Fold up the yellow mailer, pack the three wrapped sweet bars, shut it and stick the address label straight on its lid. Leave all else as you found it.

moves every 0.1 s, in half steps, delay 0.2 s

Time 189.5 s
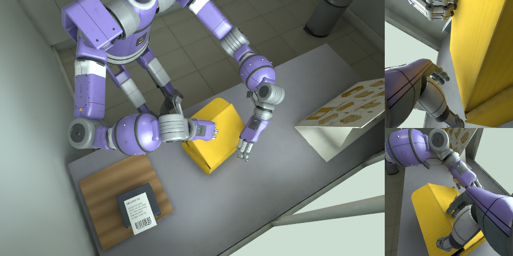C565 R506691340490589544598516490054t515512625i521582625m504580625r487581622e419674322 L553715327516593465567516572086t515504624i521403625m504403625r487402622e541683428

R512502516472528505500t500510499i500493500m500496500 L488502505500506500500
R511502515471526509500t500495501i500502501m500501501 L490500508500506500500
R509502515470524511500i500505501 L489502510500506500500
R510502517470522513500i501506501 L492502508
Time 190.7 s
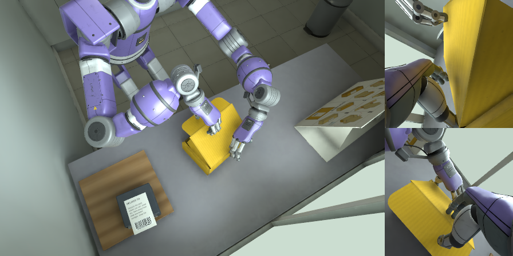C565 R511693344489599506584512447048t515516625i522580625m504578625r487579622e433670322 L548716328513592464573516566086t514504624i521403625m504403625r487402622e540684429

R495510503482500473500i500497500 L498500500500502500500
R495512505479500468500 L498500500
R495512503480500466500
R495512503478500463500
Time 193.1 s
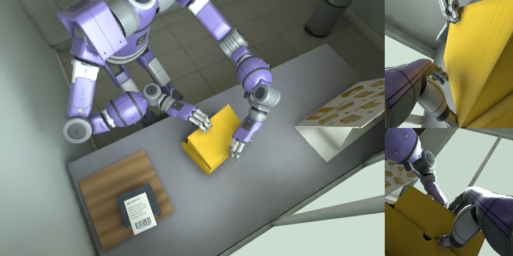C565 R509706346563567460556425464053t515514625i521584626m504582626r487582622e400691335 L547716328513592464574516566085t515503625i521403625m504403625r487402622e540684428

R497502503522500535500i500497500e533476476
R497502503522500535500t500501500m500498499
R497504503522500537500i500497499 Lt501501500
R497506503522500537500i500497499 Lt501501500
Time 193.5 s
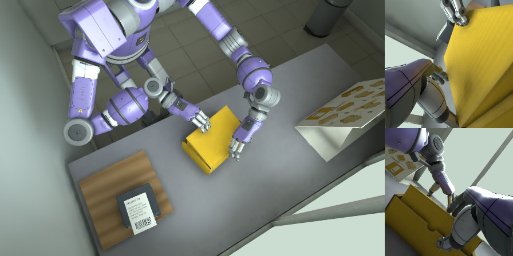C565 R507708348544585472572448454057t515511625i521584626m504583626r487582622e405688331 L547716328513592464574516566085t515503624i521403625m504403625r487402622e540684428

R499508504522500537500i500497500m500497500
R500510502522500535500i500498500 Lt500501500
R501512502523500533500e538484489
R501514502519500530500e535486491
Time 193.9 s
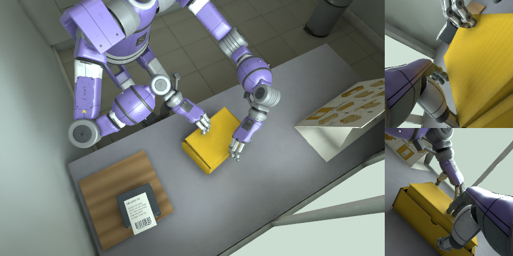C565 R506709349521597486582475448055t515512624i521582625m504583625r487582622e413684328 L547716328513592464574516566086t516504624i521403625m504403625r487402622e540684428

R502516500514500524500i500501500
R502516500512500518500
R502514500509500513500
Ri500502501 Lt500500501
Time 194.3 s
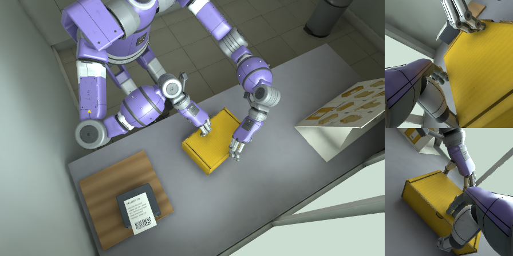C565 R506712350501600499584499447054t515512624i521580625m504581625r487582622e420682326 L547716328513592464574516566086t515504624i521403625m504403625r487402622e540684428

R498516501i500503501
Rm500500501
Lt500499500
R496508501i501504501m501500501 L502496499t500497500i500504500m500505500r500504500
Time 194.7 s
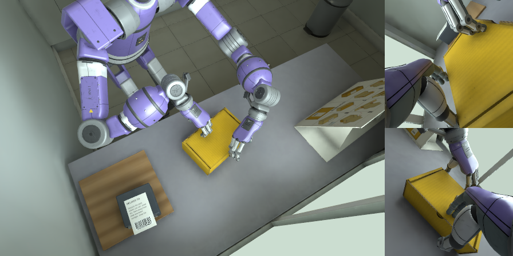C565 R506712350497600502584503446053t515512624i521580625m504581625r487582622e422681326 L547716328513592464574516566087t515505625i521403625m504403625r487402622e540684428

R490488499 L507484498t500497500i500505500r500505500
R483466487501502504500t500505500i500496501m500495501r500495500 L509472498t500497500i500505500m500505500r500505500
R477452461500508500500i500496500m500495500 L511464499t500497499i500505500m500505500r500505500
R471452435500512500500t500505500i500496500m500494500r500495500 L511466499i500505500m500505500r500505500
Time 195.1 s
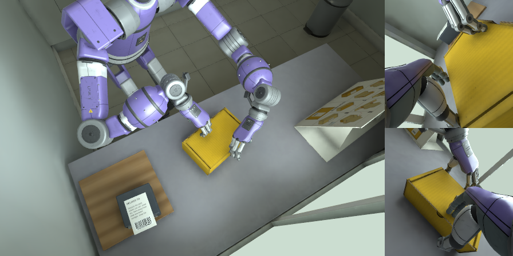C565 R505711350496600502584505447055t515512624i521583626m504581625r487582622e422681325 L548715328512592464574516566081t515502625i521406625m504406625r487405622e541684428

R466454415500516500500t500504500i500495500r500496500 L511466499t500496500i500505500m500505500r500505500
R463456404500518500500i500496499m500499499 L510468501500498500500t500494500i500505500m500505500r500505500
R460460401500518500500t499500500m499500500r500499500e438452490 L509470506501496502500t500494500i500505500m500505500r500505500
R460464399502518500500t499501500r500499500 L509470513503492505500t500495500i500505500m500505500r500505500
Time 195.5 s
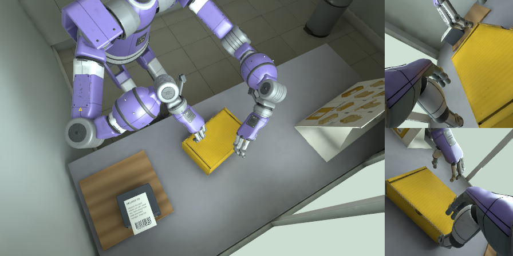C565 R499701338496600503580505440043t515517624i521577626m504575626r487577622e415674323 L550708328513592464574516566071t515499624i521412625m504412625r487411622e542680427

R458472398505518503500t500501500 L507474522506488510500t500495500i500505500m500505500r500505500
R458482398507518506500m500499500 L507478529507484514500t500495500i500505500m500505500r500505500
R455492395510518509500 L508478531507482514500t500495500i500505500m500505500r500505500e517498529
R455498395514518510500 L507478531507482514500t500495500i500505500m500505500r500505500
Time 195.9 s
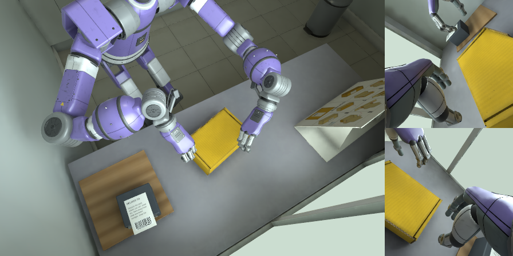C565 R491694317496600505572507431040t515519625i521574625m503575626r487575622e403665321 L552701330511593466569517570058t515492624i521419625m504418625r488418622e544678429

R452498390515520512500 L506476533507482514500t500495500i500505500m500505500r500505500
R451502392515520512500 L506480533508484517500t500495500i500505500m500505500r500505500
R451502392515518512500 L508478531507484514500t500496500i500505500m500505500r500505500
R451500392513518512500 L508478531507482514500t500496500i500505500m500505500r500505500
